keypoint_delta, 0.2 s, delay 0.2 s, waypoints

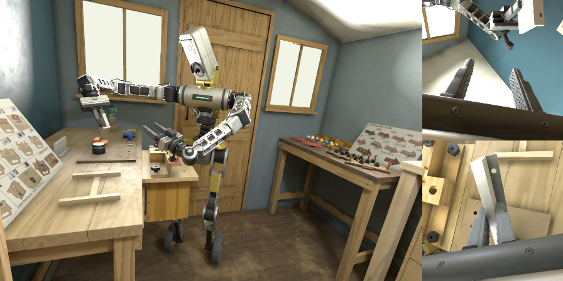R -461 194 888, 49 80 -35, -73 15 -67, 11. L -231 180 831, -84 -38 39, -46 9 -88, 52. Base. Camera 1251, 2 25 97, 100 -10 0

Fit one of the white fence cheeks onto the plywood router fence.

R568504496552434484576430492 L500500499500501500499501500 B500500500
